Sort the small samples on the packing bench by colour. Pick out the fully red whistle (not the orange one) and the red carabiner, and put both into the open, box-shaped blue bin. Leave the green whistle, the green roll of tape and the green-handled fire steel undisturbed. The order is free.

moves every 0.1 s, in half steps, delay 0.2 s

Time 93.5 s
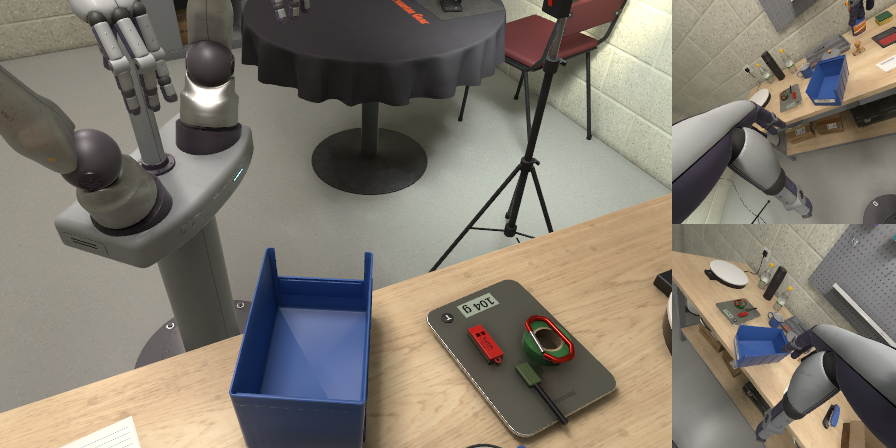C541 R434576404501600500567500426106t516488636i528615637m505616638r482616634 L466580476500600500432500573105t517512636i528385637m506384638r482384634

hold
Rm500498500
Rm500480500r501490502
Rm500458495r504459498
Rm500436476r506431479
Rm500442461r505432459
Rr503460464
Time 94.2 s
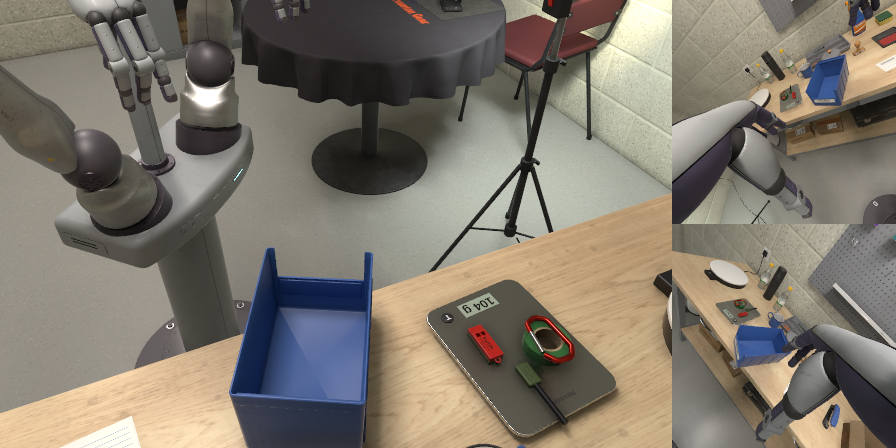C541 R434576404501600500567500426095t516488636i528615637m506584636r485588635 L466580476500600500432500573105t517512636i528385637m506384638r482384634

Rr501484475
Rr500495488
Ri500499500r500497492
R513506496500498500500t500506501i499494501
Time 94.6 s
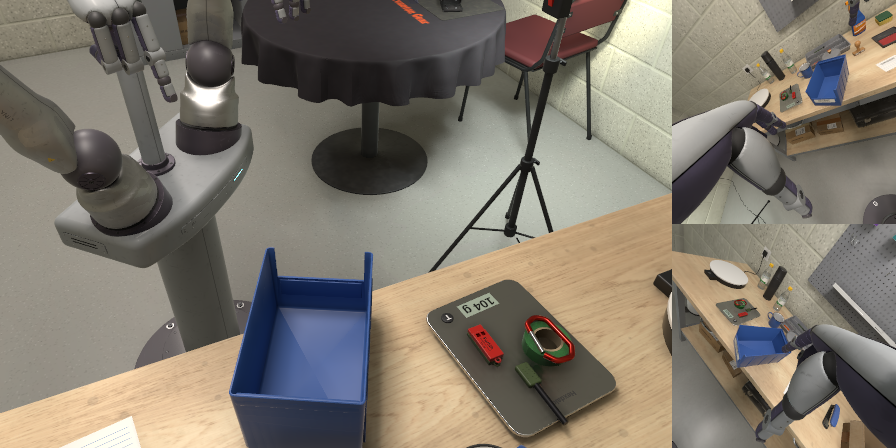C541 R434576404501600500567500426072t517488636i528615637m505537599r489533594 L466580476500600500432500573105t517512636i528385637m505384638r482384634

R532516490497494500500t500511501i499488501
R557528486494488500500t500512501i499486501
R577538481493482501500t500512500i499489500
R590546478491480502500t500512500i499490500
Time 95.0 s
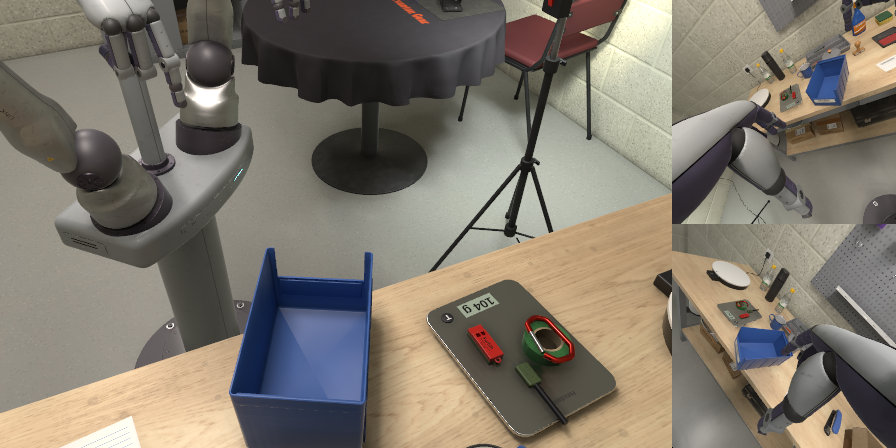C541 R438579403501600499570499428058t517496637i527605639m505537599r489531588 L466580476500600500432500573105t517512636i528385637m506384638r482384634

R593548475492480500500t500511500i499490500
R593548475492478500500t500512500i499490500
R590548475492478500500t500511500i499490500
R592548476490480498500t500510500i499489500
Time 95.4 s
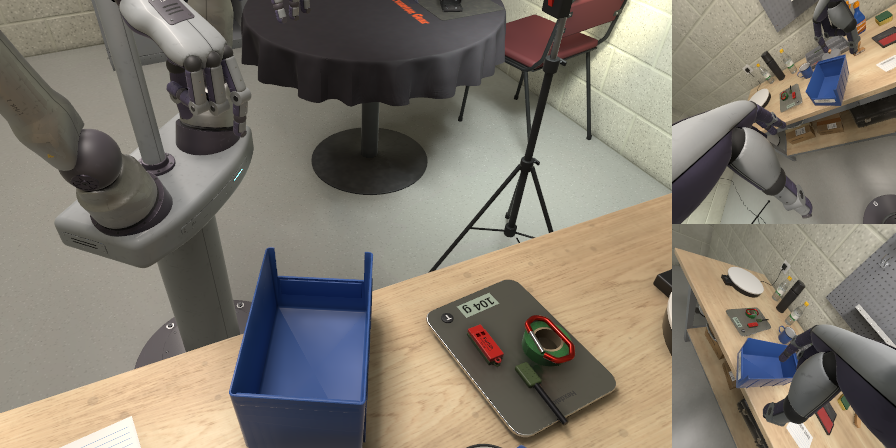C541 R458588397500600493580496440038t517510637i526592639m505537599r489531588 L466580476501600500432500573105t517512636i528385637m506384638r482384634

R592548476490480498500t500509500i500493500
R592548476492480500500t500507500i500493500
R593548475492480500500t500503499i499492498m500499499
R593548475490480498500t501512497i499483496m500498495r500499496
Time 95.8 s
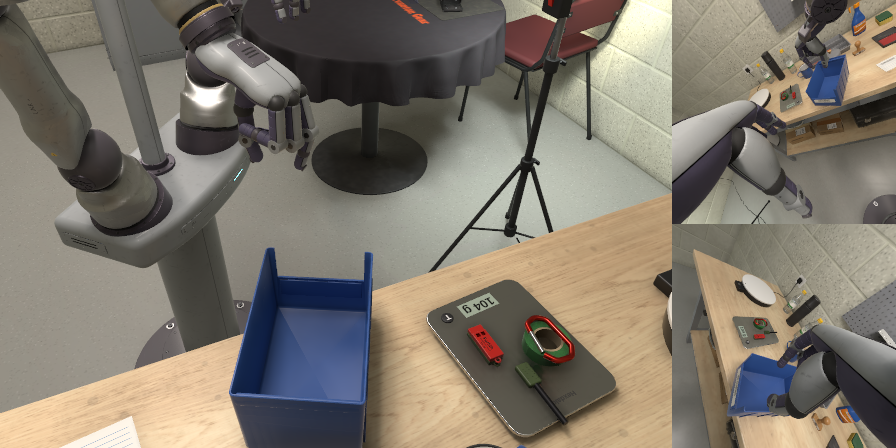C541 R478599391501599487588493453019t517522637i525580639m506537599r489531588 L466580476501600500432500573105t517512636i528385637m506384638r482384634

R593548475490478498500t500501500i500497500m500500499r500500501
R590550475490478501500i501505501m500501501r500500501
R592552474490480501500
R593550475490480498500
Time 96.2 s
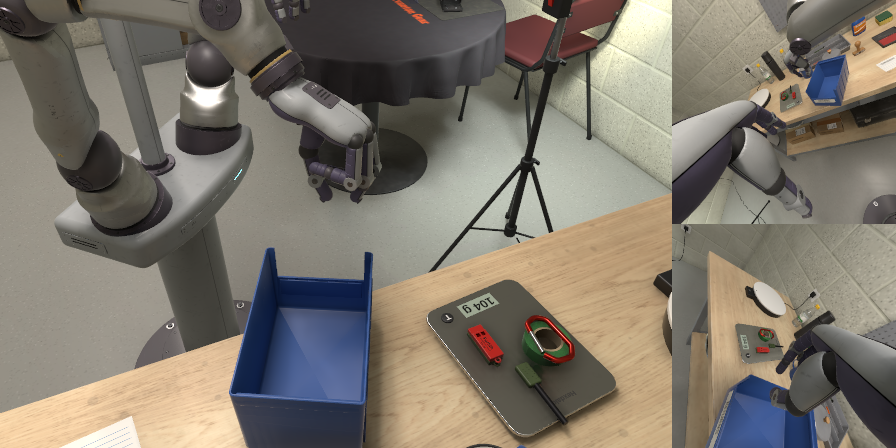C541 R498610385503598481594491468007t517529636i524570637m506536596r489530587 L466580476501600500432501573105t517512636i528385637m506384638r482384634

R590550475490480498500t500499500
R588550475492480500500
R588552475492480500500
R585552475492480500500
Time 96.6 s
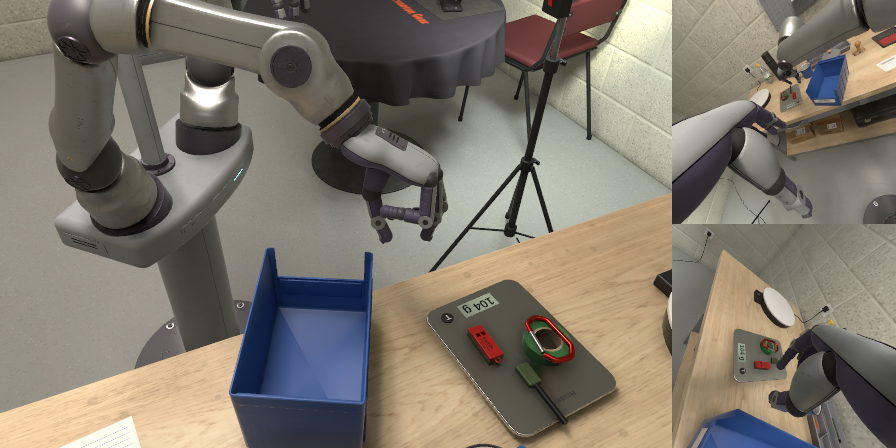C541 R518621379505597475598490484014t517526637i525577638m506537598r489530588 L466580476501600500432501573105t517512636i528385637m505384638r482384634

R582554474492480500500
R569550478492482500500
R555544483494486500500
R536532486496490498500
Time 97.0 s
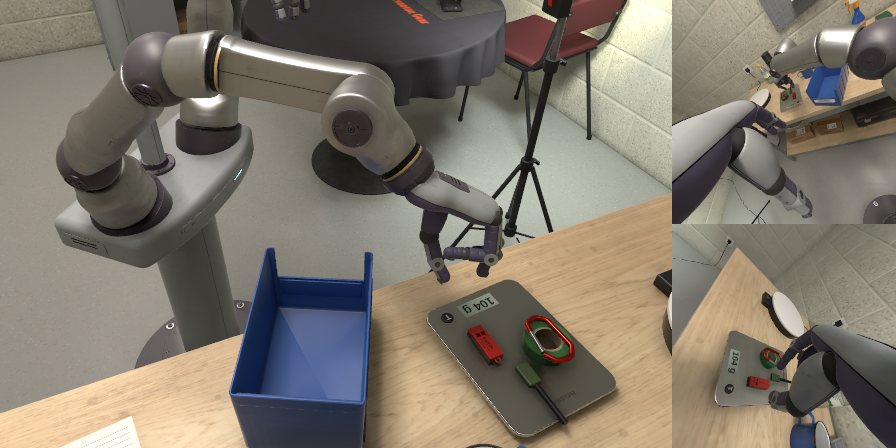C541 R537633373509595470600491500014t516526637i525577638m505537598r489530588 L466580476501600500432500573105t517512636i528385637m505384638r482384634

R520524490497494500500
R510512493497496500500
R504508496
R501502499
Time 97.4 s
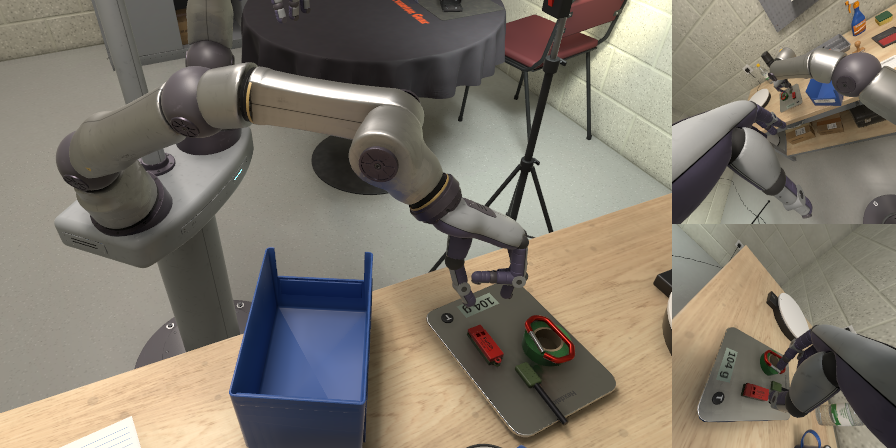C541 R544639371511594468599491507014t516526637i525577638m506537598r489530588 L466580476501600500432500573105t517512636i528385637m506384638r482384634

R500502500
hold
hold
R500502500
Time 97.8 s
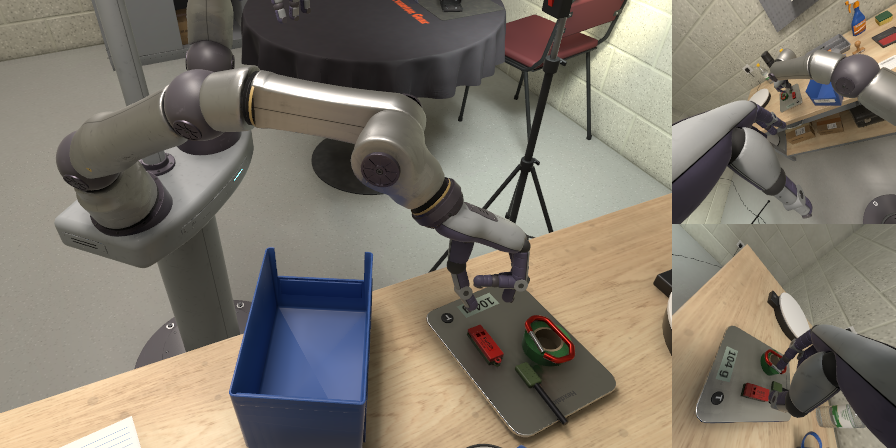C541 R544640370511594467599491507014t516526637i525577638m505537598r489530588 L466580476500600500432500573105t517512636i528385637m505384638r482384634

R500514494
R501530489500502500500
R501550480
R501562477500502500500
R502552482
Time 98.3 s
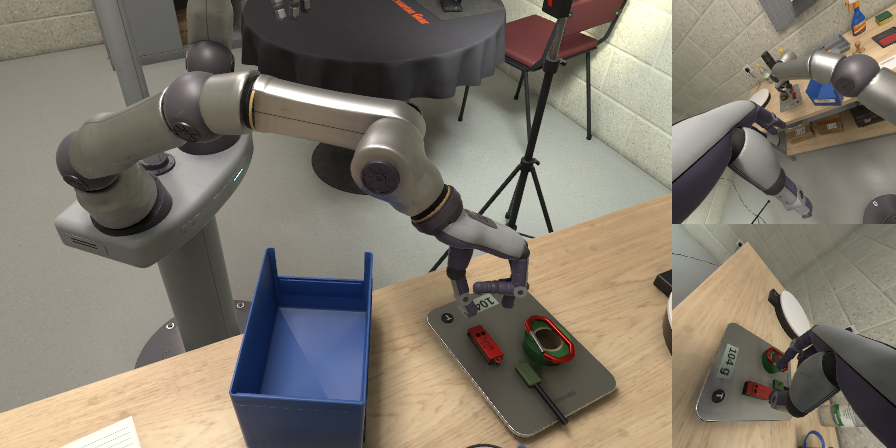C541 R544643369511594467599491507014t516526637i525577638m505537598r489530588 L466580476500600500432500573105t517512636i528385637m506384638r482384634

R502532490t500503500i500498500
R500522492t500505500i500496500
R502514496
R501508499t500504500i500496500
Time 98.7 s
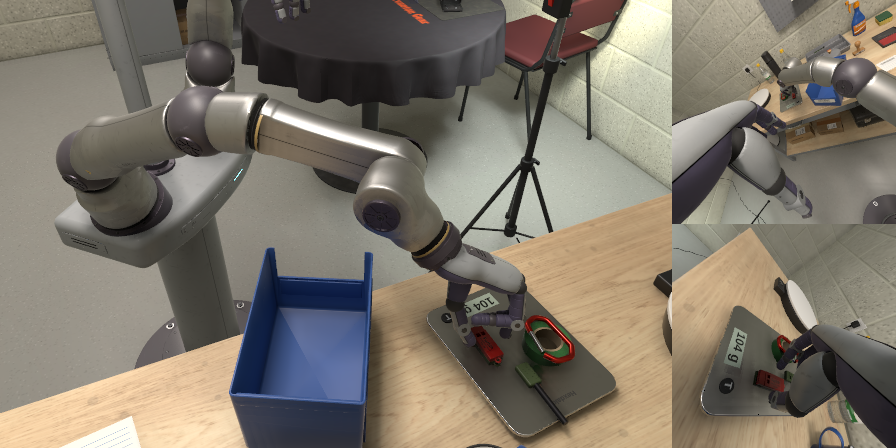C541 R544654365511594467599491506014t517526637i525576638m505537598r489530588 L466580476500600500432500573105t517512636i528385637m506384638r482384634

Rt500504500i500496500
R500500500500502500500i500496500
R500498500t500503500i500496500
Rt500504500i500496500
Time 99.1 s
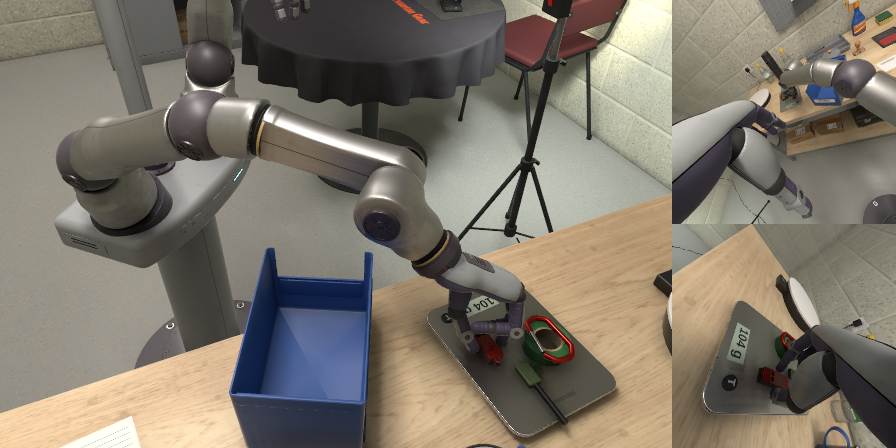C541 R544656365511594467599491506005t517532637i524571638m506537598r489530588 L466580476500600500432500573105t517512636i528385637m506384638r482384634

Rt500502499i500498499
R500498500t501506498i500495498m500498497r500499497
R500492500t501510497i499491497m500498495r500498495
R499480501t501509498m500498495
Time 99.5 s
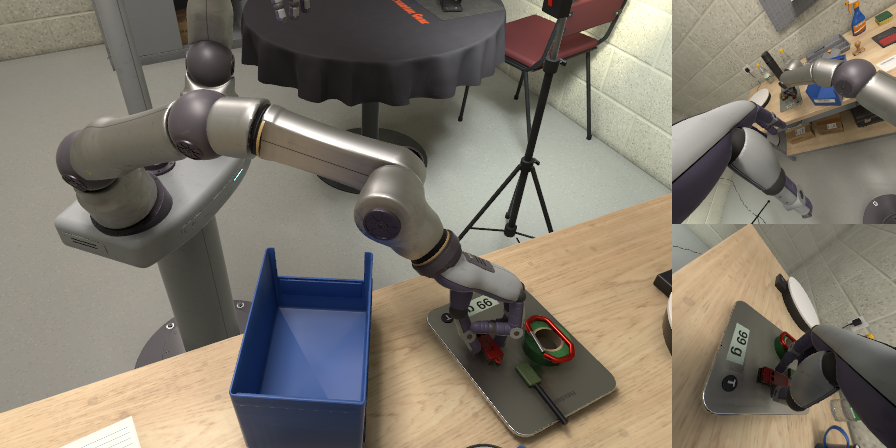C541 R544656365510594467599491505003t517534637i524569638m506537598r489530588 L466580476500600500432500573105t517512636i528385637m506384638r482384634

R494462503501502501500i499491497m500498495r500499495
R486444505503508503500t501509498i499490497m500498495r500499495
R470426506504516504500m500498495r500499495
R453420508507524507500m500498495r500499495
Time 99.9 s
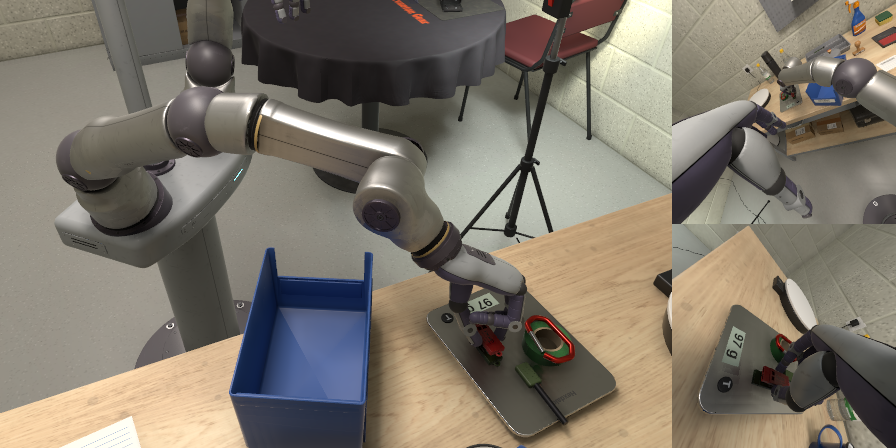C541 R544651365510594468599491504000t516535636i524568638m506534593r489529583 L466580476500600500432500573105t517512636i528385637m506384638r482384634

R437422511508528509500m500499495r500499495
R426430510508530509500m500499495r500499495
R415444510508530509500m500499495r500500496
R406454509509530510500m500499495r500500497
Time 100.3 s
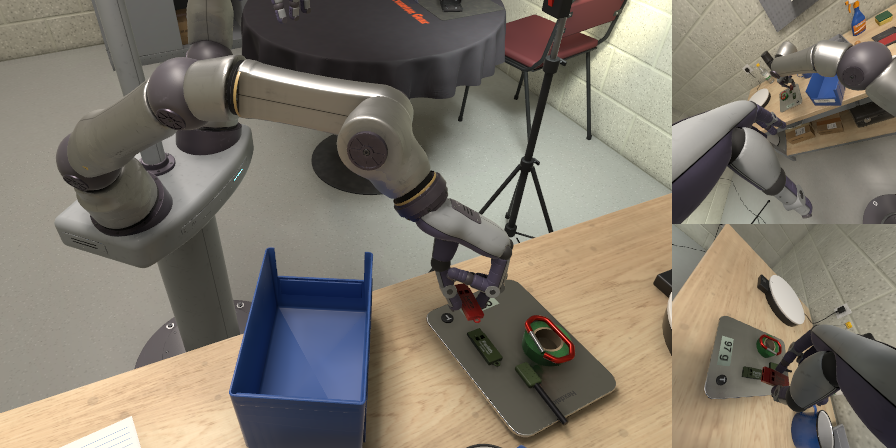C541 R534635367501596471599496488000t516535636i524568638m505532587r489527576 L466580476500600500432500573105t517512636i528385637m505384638r482384634

R402464511509528510500
R402476511509528510500m500500497r500501498
R396484510509530510500
R396496510508530509500
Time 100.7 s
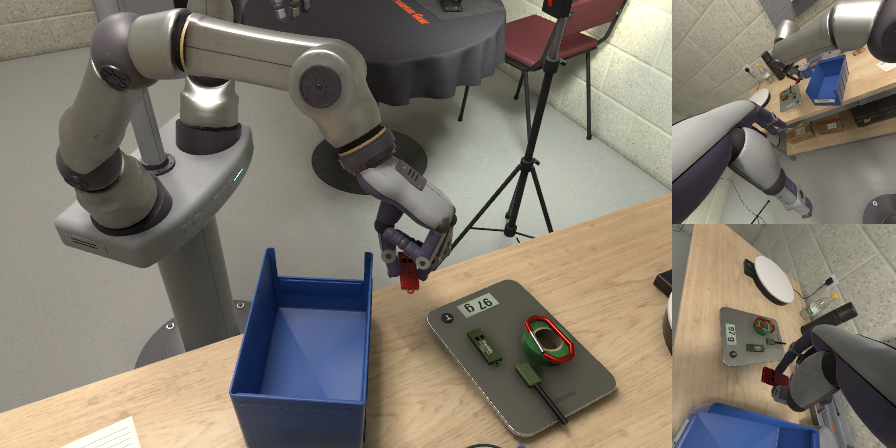C541 R513624369489597479594504466000t516535636i524568638m505531581r489527572 L466580476500600500432500573105t517512636i528385637m505384638r482384634

R408510508507524507500
R423524507507518507500
R450528505504512504500
R477524502
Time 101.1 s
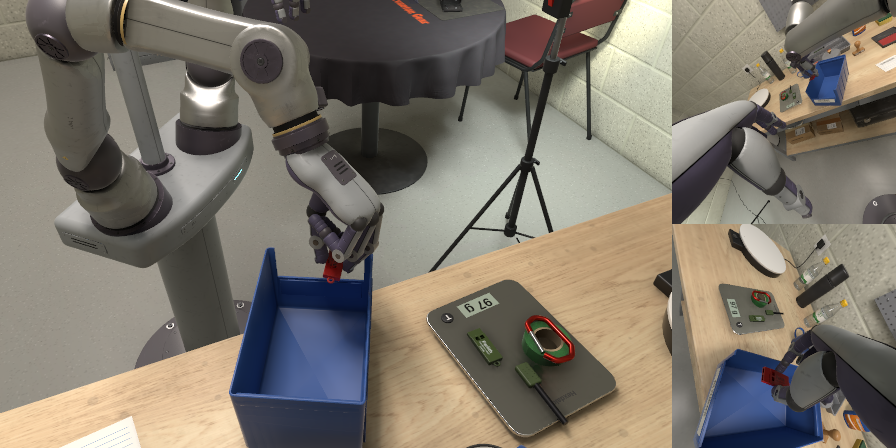C541 R491623372480597488584511448000t516535636i524568638m506531580r489528570 L466580476500600500432500573105t517512636i528385637m506384638r482384634

R494514500501500501500
hold
R501500501
hold
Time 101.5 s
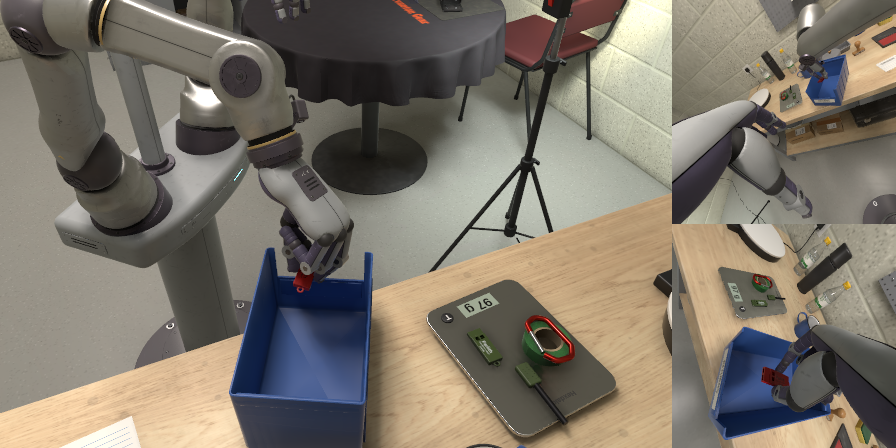C541 R484628373477597491581514444000t516535636i524568638m506531580r489528570 L466580476500600500432500573105t517512636i528385637m506384638r482384634

hold
hold
R499518501t503509497m500501499
R497540503500502500500
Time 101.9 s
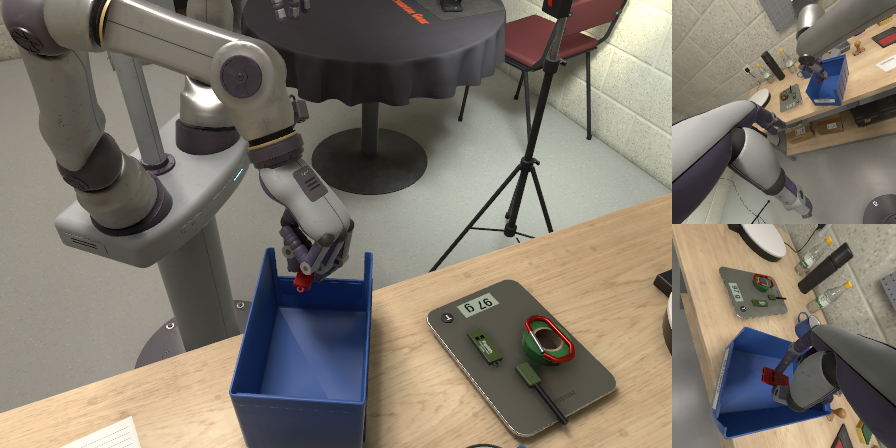C541 R484628373477597491581514444000t516535636i524568638m506531580r489528570 L466580476500600500432500573105t517512636i528385637m506384638r482384634

R494564503
R493580504500502500500
R497586503
R499586501
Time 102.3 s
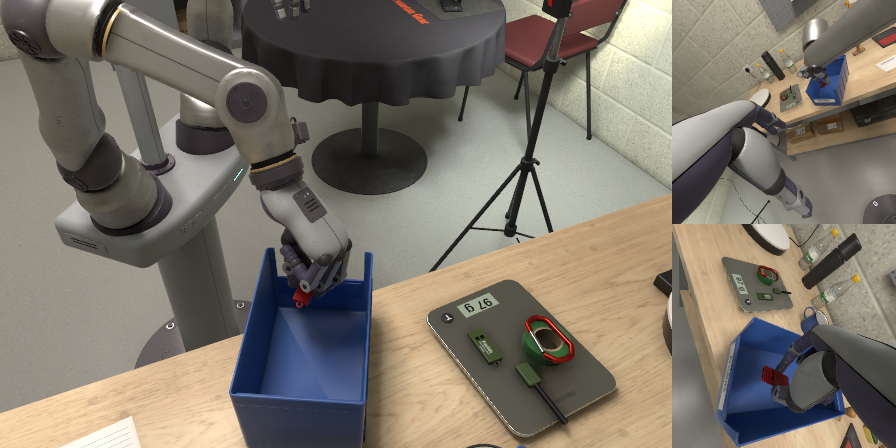C541 R483639373477597491581514443000t517535636i524568638m506532579r489528570 L466580476500600500432500573105t517512636i528385637m506384638r482384634

R499568501
R499550501t501507499i499493498
R500534500t501502499i500498499
R500522500t500499500i500501500
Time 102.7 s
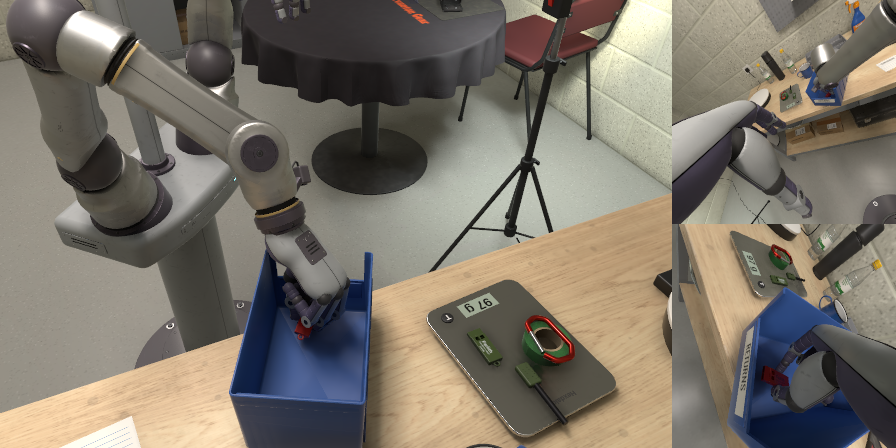C541 R483655374477597491581514442000t517535636i524568638m506532579r489528570 L466580476500600500432500573105t517512636i528385637m505384638r482384634

R501510501t500499500i500501500
Rt500498500i500502500
Rt500498500i500502500
Rt500495500i500505500m500500503r500500503
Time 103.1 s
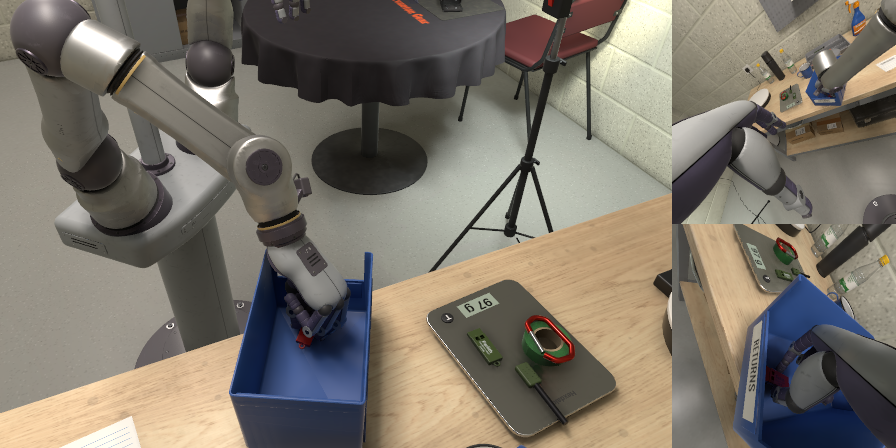C541 R483659374477597491581514443001t517533636i524570638m505532579r489528570 L466580476500600500432500573105t517512636i528385637m506384638r482384634

Rt500495500m500502510r500501510
Ri500504500m500502510r500501512
R499498499m500503510r500502511
R500484500t500499500m500502509r500502508
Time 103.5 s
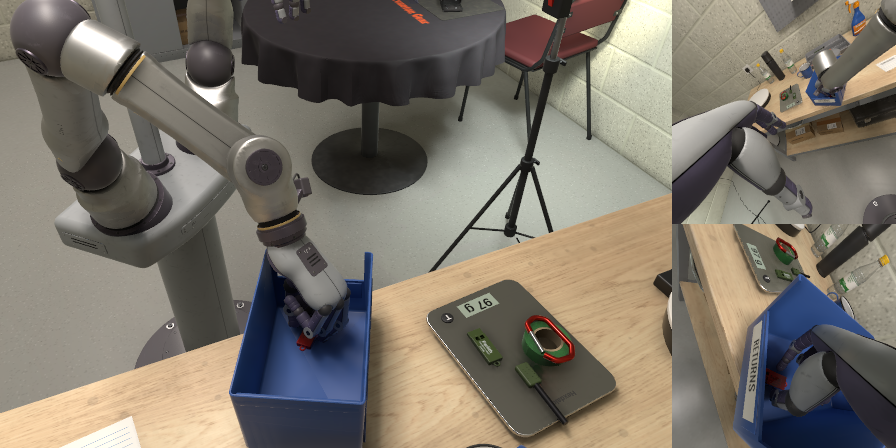C541 R483659374477597491581514442009t516528636i525574638m505533585r489528577 L466580476500600500432500573105t517512636i528385637m506384638r482384634

R501466499m500502508
R504438499m500501506r500501503
R507414502t500501500i500498500
R513398502499500499500t500503500i500496500r500500501
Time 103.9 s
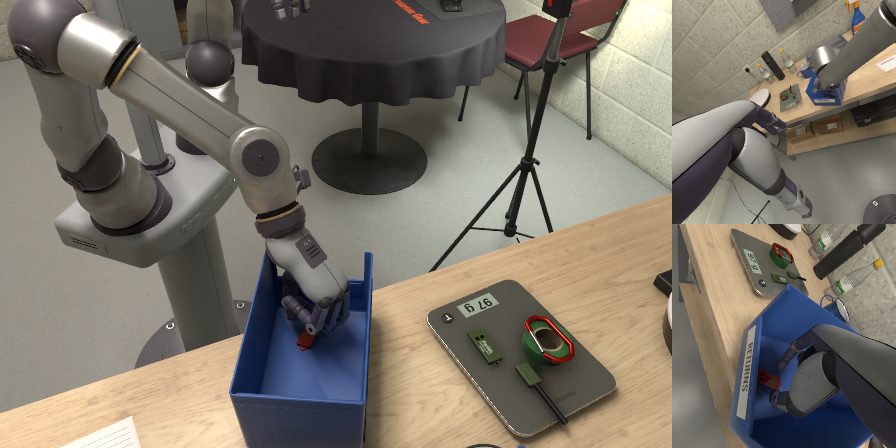C541 R483654374477597491581514442012t516527636i525576638m506536596r489530587 L466580476500600500432500573105t517512636i528385637m505384638r482384634

R518398502499502496500r500500501
R525400504496506487500t500503500i500496500
R534406505493510480500t500503500
R549412507493512477500t500499500i500499500
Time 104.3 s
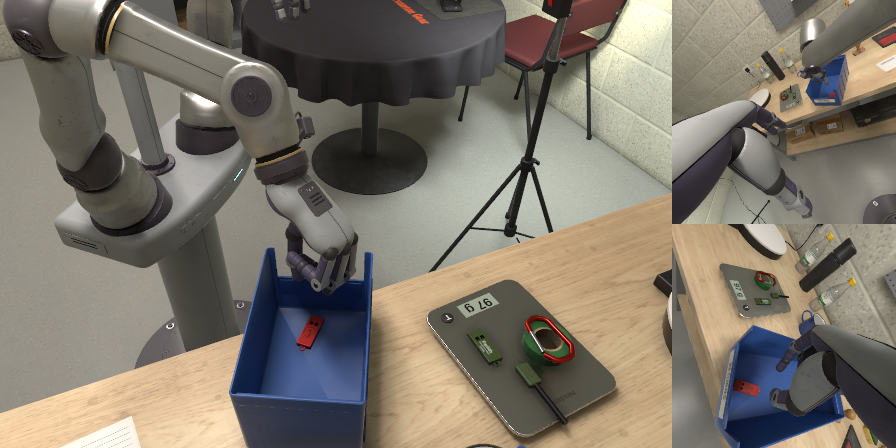C541 R486632374480598491580511441008t517530636i524572638m506536598r489531588 L466580476500600500432500573105t517512636i528385637m505384638r482384634

R566426508491512475500t500504500i499495499m500499498r500499498
R579448510490512477500t500498500i500501500m500501500r500501500
R589468509491510475500t500503500i500497500m500500499r500500499
R596494511491510475500t500500501i500502501m500501501r500500501
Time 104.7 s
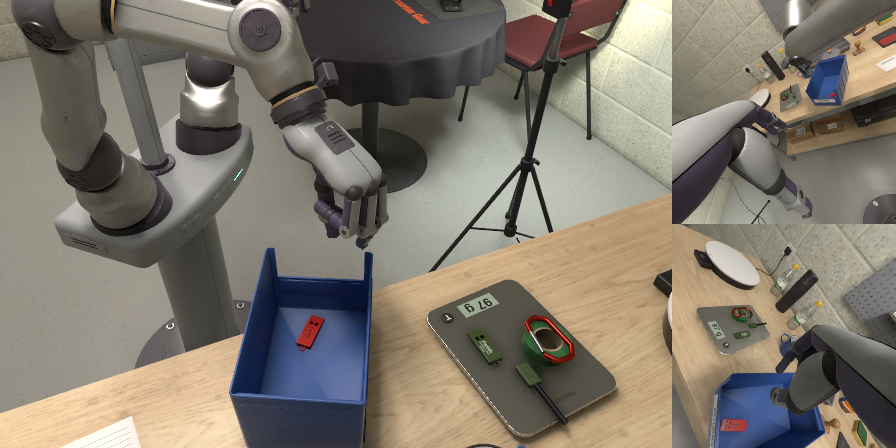C541 R499614375497599486575493434003t517532636i524568637m505536597r489530587 L466580476501600500432500573105t517512636i528385637m506384638r482384634

R597512509491512475500t500502500i500498500
R599530511490510474500t500500501i500502500m500500501r500500501
R594540509490510474500i500501500
R590552510491510473500
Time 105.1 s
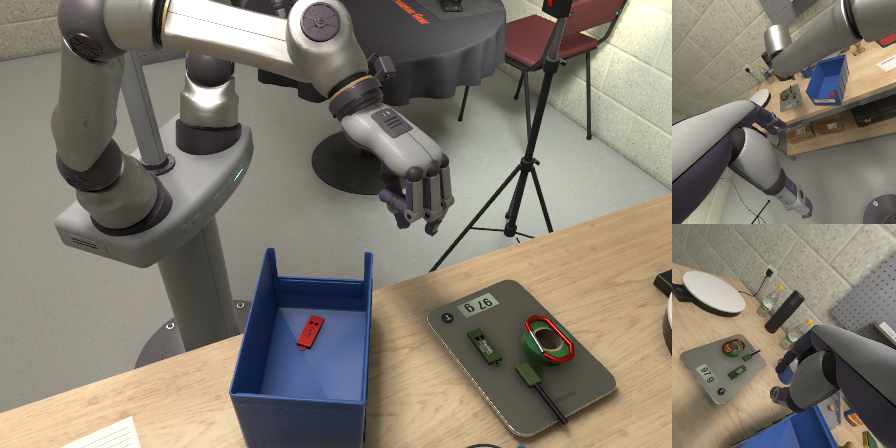C541 R521613377513597479566476429003t517533637i524568638m506537598r489530588 L466580476501600500432500573105t517512636i528385637m505384638r482384634

R585556507491512473500
R579562504491512475500t500500499
R572564502493510477500
R558556502493508480500
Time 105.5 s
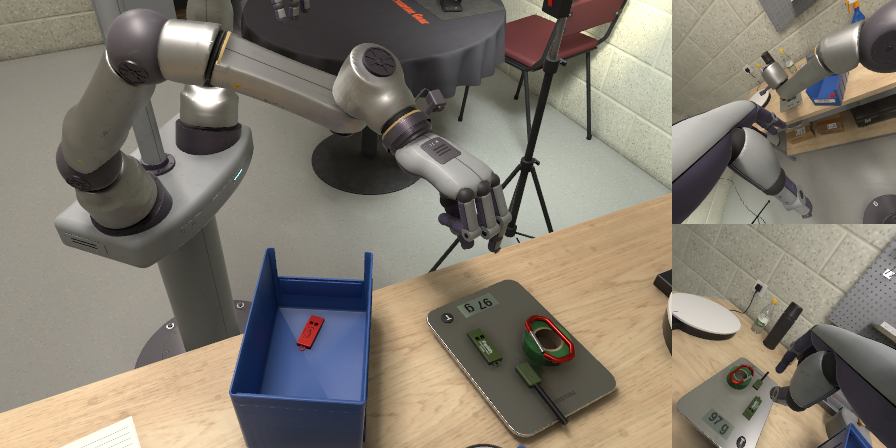C541 R541624379528591471554459426004t517532637i524570638m505536598r489531588 L466580476501600500432500573105t517512636i528385637m505384638r482384634

R543548499494506484500
R527534497496504487500
R516522497498502491500
R506510497
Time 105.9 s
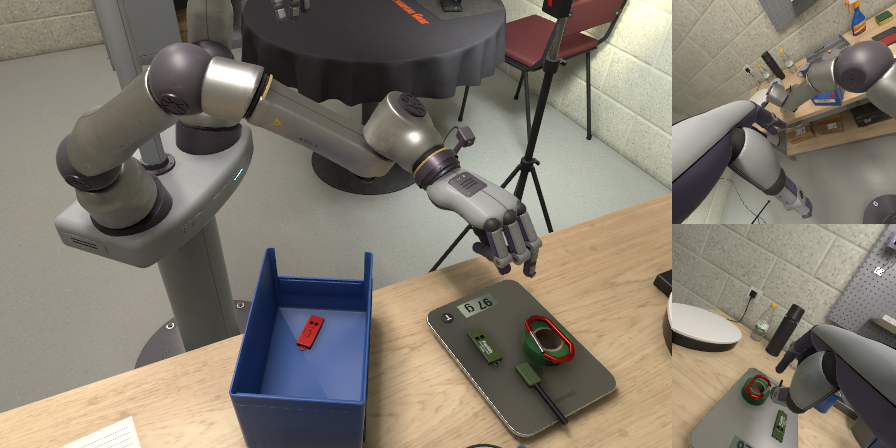C541 R553636378538585464543449426004t517532636i524570638m505536598r489531588 L466580476501600500432500573105t517512636i528385637m506384638r482384634

R501506499
hold
hold
hold
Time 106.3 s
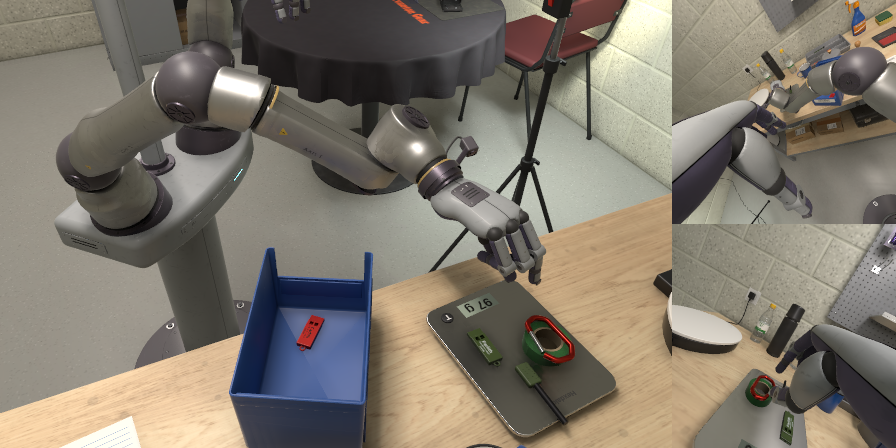C541 R555638378540584463542447426004t517532636i524570638m505536598r489531588 L466580476500600500432500573105t517512636i528385637m506384638r482384634

R503516494
R508534488
R511554479
R512564478
R512558481
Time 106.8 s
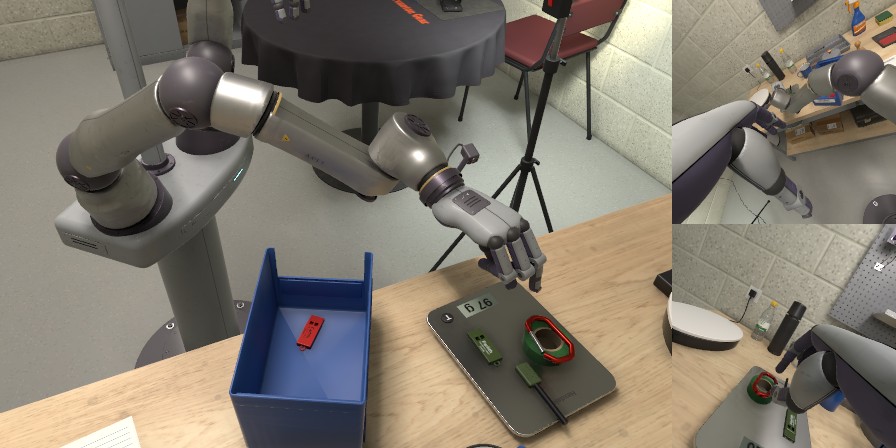C541 R555642377540584463542448426004t517532636i524570638m505536598r489531588 L466580476500600500432500573105t517512636i528385637m506384638r482384634

R511540488t500502500i500497500
R508524490t500504500i500495500
R506514495
R504508499t500503500i500495500
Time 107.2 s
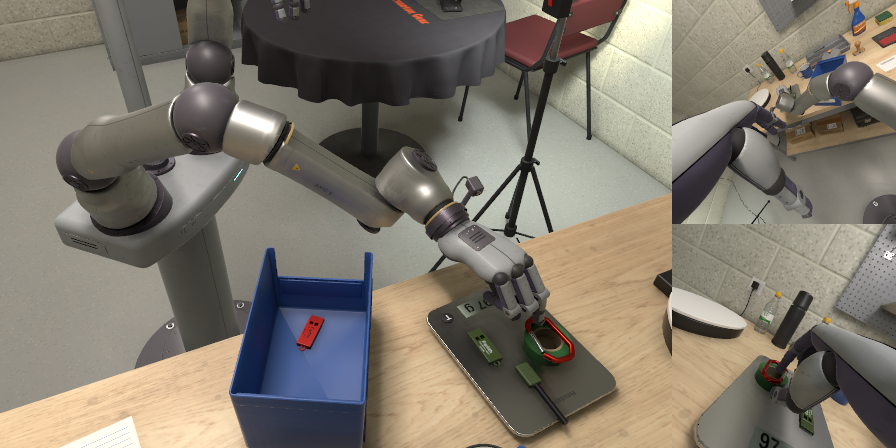C541 R558653373540584463542448426004t517533636i524569638m505536598r489531588 L466580476500600500432500573105t517512636i528385637m506384638r482384634

Rt500503500i500495500
Rt500503500i500499500
Rt499504500i500501499
Rt499504500i500501500
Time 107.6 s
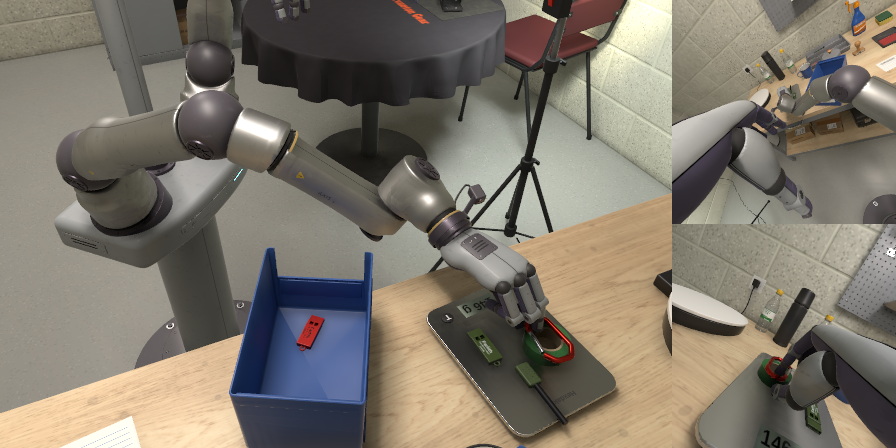C541 R559655372540584463542447426000t517536637i524564638m506536598r489531588 L466580476500600500432500573105t517512636i528385637m505384638r482384634

Rt499505500i500501500
Rt500505500
Rt500506500
Rt499507499
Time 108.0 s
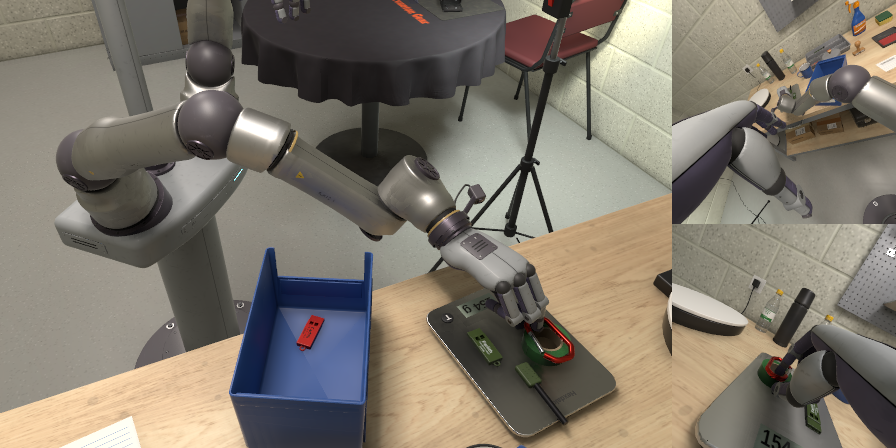C541 R559655372540584463542447426000t517539637i524564638m506537599r489531588 L466580476500600500432500573105t517512636i528385637m505384638r482384634

Rt499507499
Rt499505498i500496499m500499498r500500498
Rt499507497i499493498m500498495r500499496
Rt499507497i499492497r500498495
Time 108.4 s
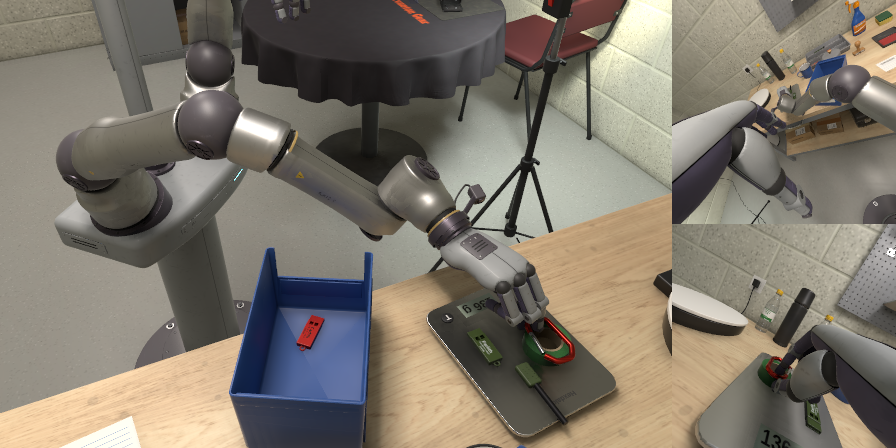C541 R559655372540584463542448426000t518543638i524565638m506537599r489531588 L466580476500600500432500573105t517512636i528385637m505384638r482384634

Rm500498495r500499495
R500500500i500496499m500498495r500499495
R499494499i500498500m500498495r500499495
R497486500m500498495r500499495
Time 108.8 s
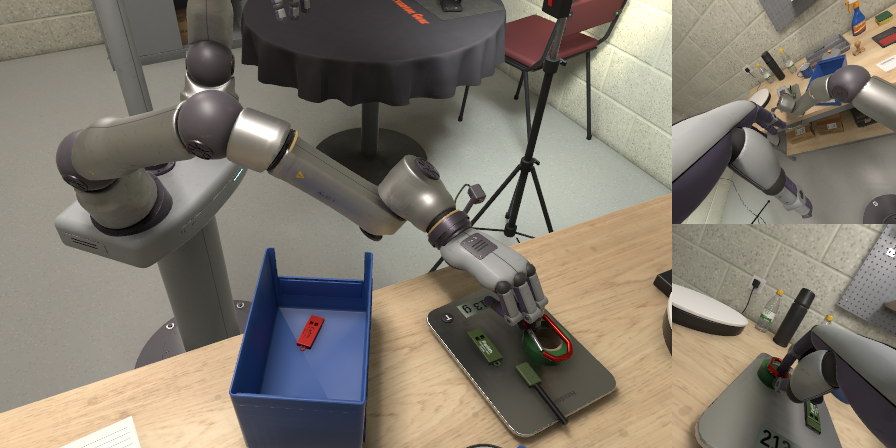C541 R559655372540584463542447426000t518545636i523560637m506537597r489529583 L466580476500600500432500573105t517512636i528385637m506384638r482384634

R490468501i500496499m500498495r500499495
R482450498m500498495r500499495
R466432493504504502500m500498495r500500496
R452424489510506508500t498497501i500502501m500500504r500501506
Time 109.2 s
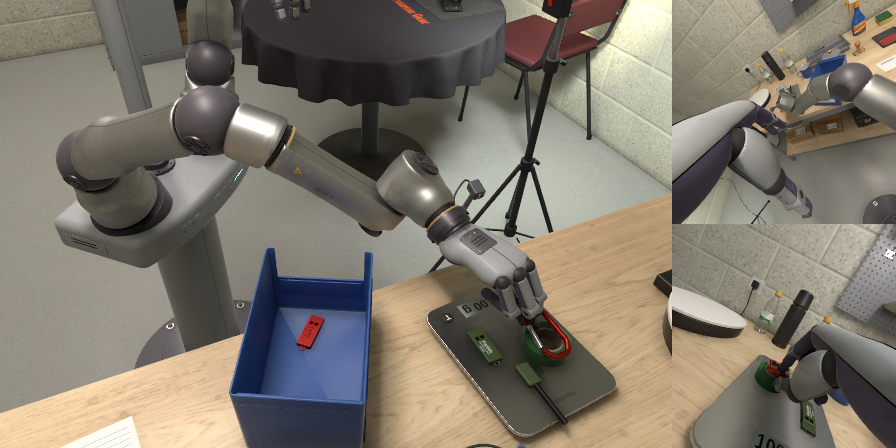C541 R558652372540584463542448426000t518546636i523560637m506536595r489528577 L466580476500600500432500573105t517512636i528385637m506384638r482384634

R441420483514510512500t499501501i500499501r500503514
R435424478518514514500i500498501m500501504
R429430478519514515500i500496500
R426434478519514515500i500498499
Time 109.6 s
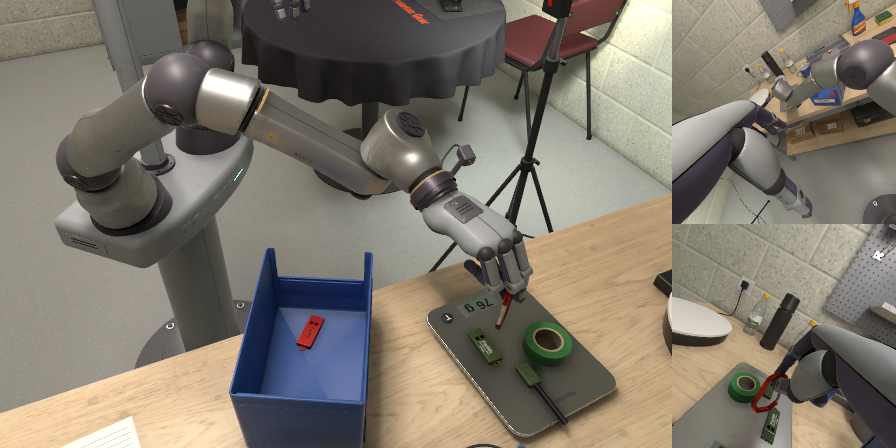C541 R548636370535588467540454421000t518544637i523560638m505536596r489529581 L466580476500600500432500573105t517512636i528385637m505384638r482384634

R422436476520514517500t499507497i500495497m500499499r500500498
R421444475520514517500t499511496i499491496m500498495r500498495
R416448473520514517500m500498495
R415454472518514516500m500498495r500499495
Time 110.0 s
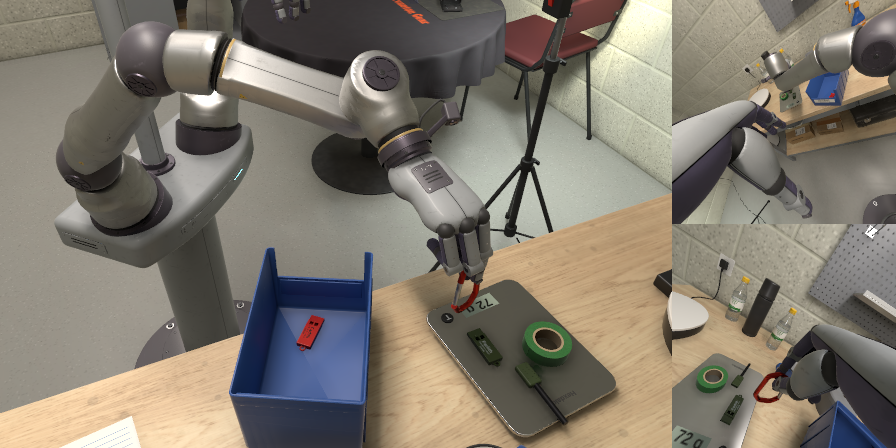C541 R531621365522595478536471411000t518545637i523558638m506536597r489531587 L466580476500600500432500573105t517512636i528385637m505384638r482384634

R412460471518516516500m500498495r500499495
R408466470520516517500t500510496m500498495r500499495
R407482468520514517500m500498495r500499495
R405498467519514515500m500498495r500499495
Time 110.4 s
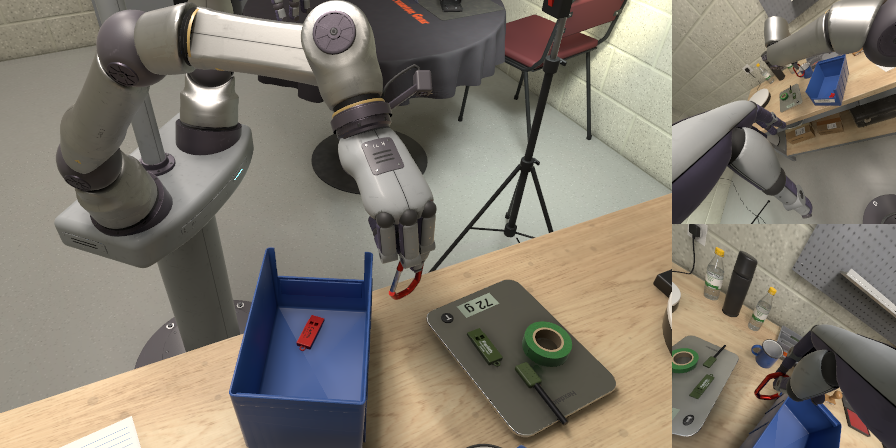C541 R511611360510599490528488405000t518546637i523557637m506536594r489529581 L466580476500600500432500573105t517512636i528385637m505384638r482384634

R425524474516512515500m500498495r500499495
R447546480514510512500r500500495
R471546489m500498495
R488532495501502501500r500501497
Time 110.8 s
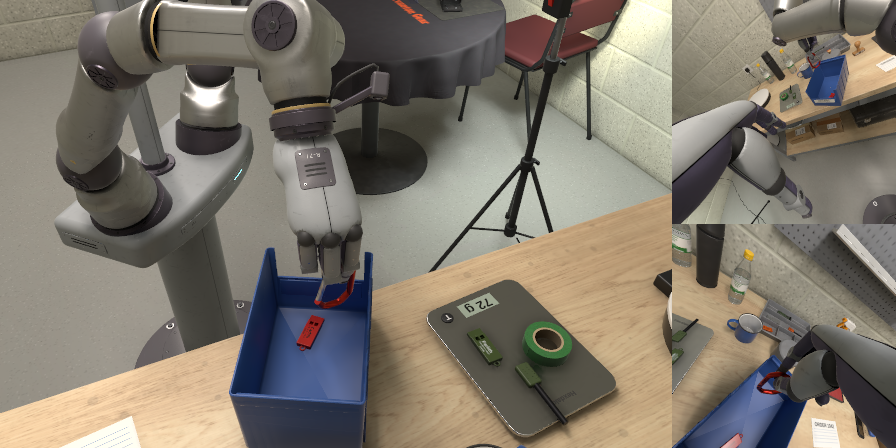C541 R492611354499600505519505402000t518546636i523557637m506535593r489527574 L466580476500600500432500573105t517512636i528385637m506384638r482384634

R497518500m500498495
R500506500
Rm500498495
hold
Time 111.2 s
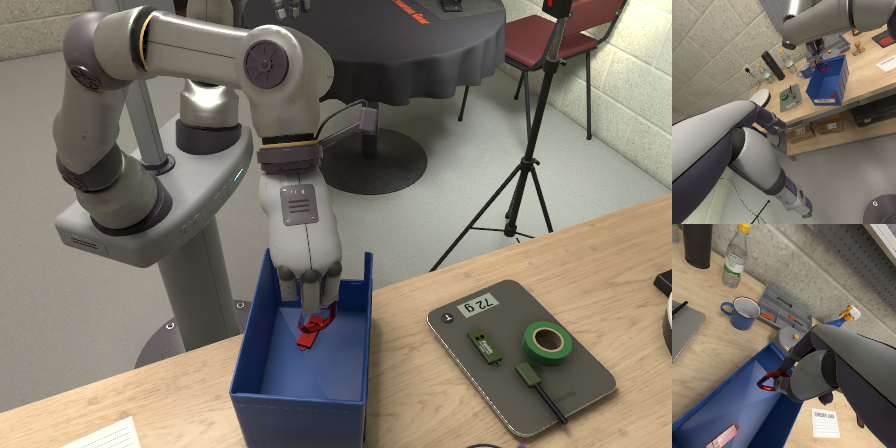C541 R488619353497600508516508402000t518546636i523557637m505535592r489528570 L466580476500600500432500573105t517512636i528385637m506384638r482384634

R500502500m500498495
R500516500
R500536500m500499495
R500564500
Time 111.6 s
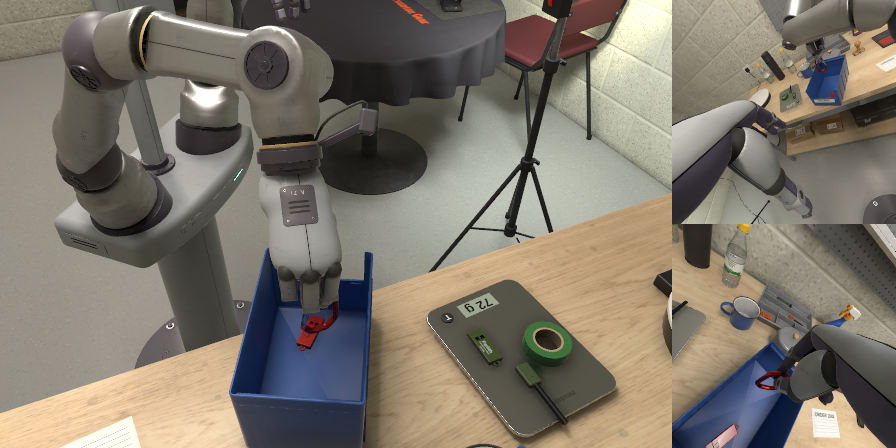C541 R488619353497600508516508402000t518546636i523557637m505534590r489528570 L466580476500600500432500573105t517512636i528385637m506384638r482384634

R500586500m500499495
R500594500m500499495
R500588503t500507498i500493497m500499497r500500503
R497578508t500502499i500498499m500501503r500501509
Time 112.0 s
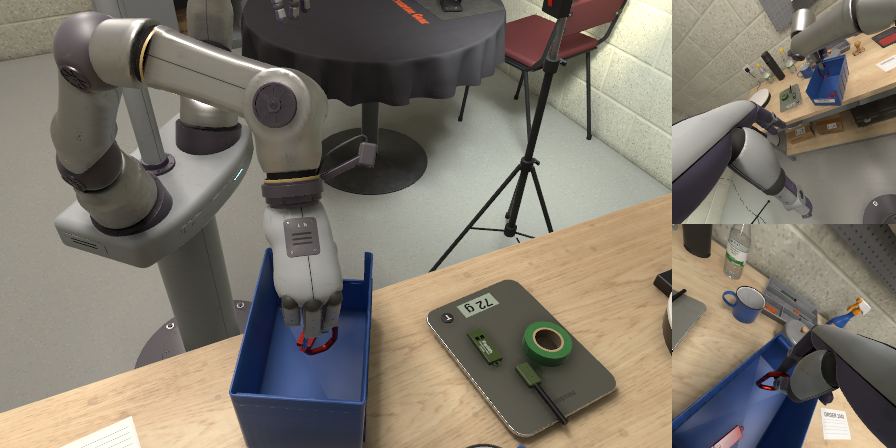C541 R488632353496600508516508402000t518546636i523557637m506534589r489528570 L466580476500600500432500573105t517512636i528385637m506384638r482384634

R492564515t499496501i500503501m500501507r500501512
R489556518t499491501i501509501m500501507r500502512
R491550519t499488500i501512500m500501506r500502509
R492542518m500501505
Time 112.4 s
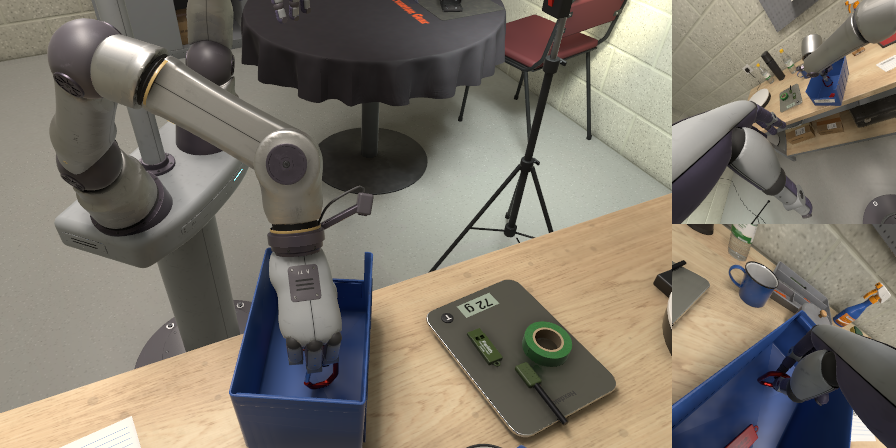C541 R487649355496600508516508402000t518545636i523558638m505534590r489529578 L466580476500600500432500573105t517512636i528385637m505384638r482384634

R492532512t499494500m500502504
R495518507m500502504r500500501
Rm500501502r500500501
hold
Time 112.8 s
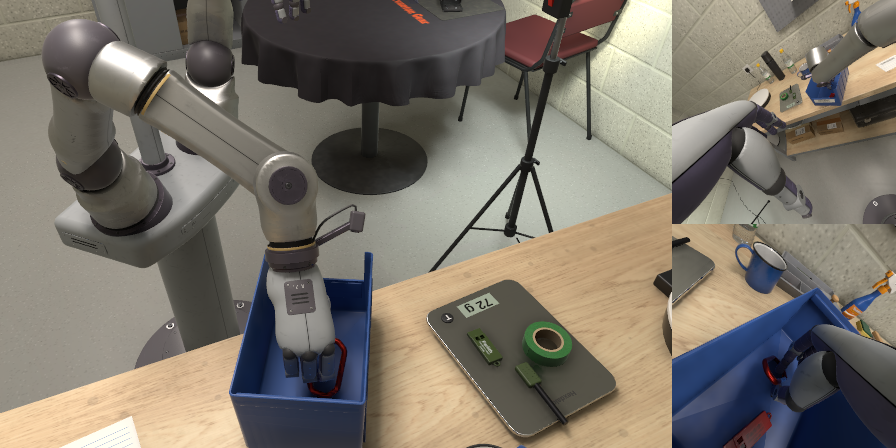C541 R485658358497600508516508402002t517533637i524569638m505535597r489530587 L466580476500600500432500573105t517512636i528385637m506384638r482384634

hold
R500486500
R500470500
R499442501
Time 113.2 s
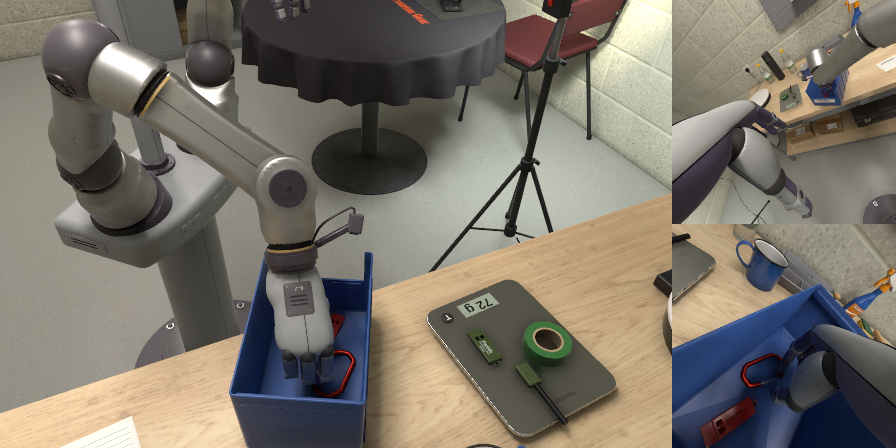C541 R485659359497600508516508402004t517532637i524570638m505536599r489530588 L466580476500600500432500573105t517512636i528385637m506384638r482384634

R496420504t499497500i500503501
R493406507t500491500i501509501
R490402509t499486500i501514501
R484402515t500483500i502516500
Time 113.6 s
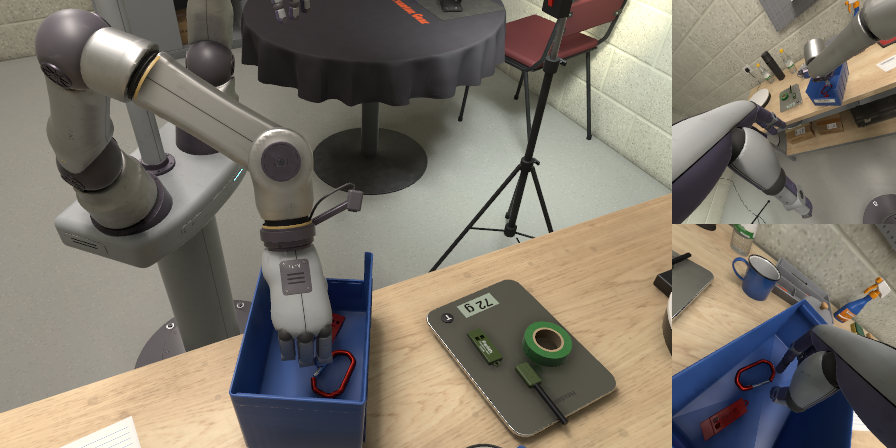C541 R485647359497600508516508402005t517532637i524570638m506536599r489530588 L466580476500600500432500573105t517512636i528385637m506384638r482384634

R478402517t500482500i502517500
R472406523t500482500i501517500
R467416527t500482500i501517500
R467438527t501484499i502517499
